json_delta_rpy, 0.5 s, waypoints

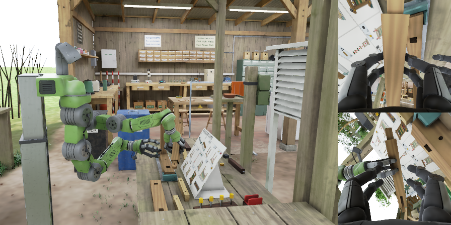R 534 -70 865, 79 -61 -3, 36 51 -78, 55, tips 19 -35 146, 18 36 146, -18 36 146, -18 -36 146. L 626 -134 870, 39 34 -86, -82 56 -15, 32, tips 19 23 145, 18 -25 146, -18 -25 146, -18 23 145. Base. Camera 1 -1515 1364, 38 91 -18, 92 -38 1

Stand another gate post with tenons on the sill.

{"right": {"position": {"x": -40.4, "y": -154.5, "z": -33.7}, "rotation": {"roll": 17.9, "pitch": 2.9, "yaw": 1.9}, "thumb": {"thumb_x": -0.1, "thumb_y": 0.1, "thumb_z": -0.5}, "index": {"index_x": 0.0, "index_y": 1.0, "index_z": 0.0}, "middle": {"middle_x": 0.0, "middle_y": 0.3, "middle_z": 0.0}, "ring": {"ring_x": 0.0, "ring_y": -0.4, "ring_z": -0.1}}, "left": {"position": {"x": -0.2, "y": -0.3, "z": 1.1}, "rotation": {"roll": 0.3, "pitch": -0.2, "yaw": 0.0}, "grip": 0.14, "thumb": {"thumb_x": -0.1, "thumb_y": -44.9, "thumb_z": -28.9}, "index": {"index_x": 0.0, "index_y": 59.9, "index_z": -49.2}, "middle": {"middle_x": 0.0, "middle_y": 59.6, "middle_z": -48.5}, "ring": {"ring_x": 0.0, "ring_y": -57.0, "ring_z": -47.0}}, "base": {"forward": 0.0, "left": 0.1, "turn_left": 0.0}}
